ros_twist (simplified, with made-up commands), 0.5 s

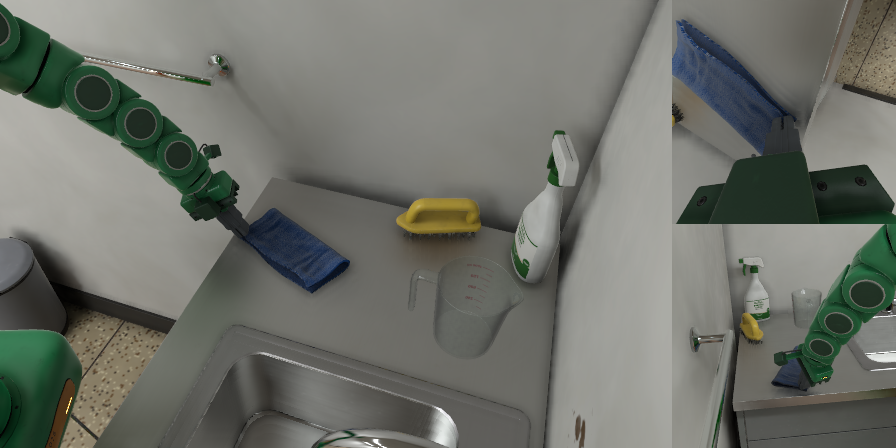R 471 360 26, 48 -2 -88, -88 0 -48, 2. Camera 637 -408 802, 2 71 -71, 100 -3 0

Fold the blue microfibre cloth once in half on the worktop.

twist: {linear: {x: -0.002, y: 0.000, z: -0.001}, angular: {x: 0.00, y: 0.00, z: 0.00}}
gripper: {position: 0.019}
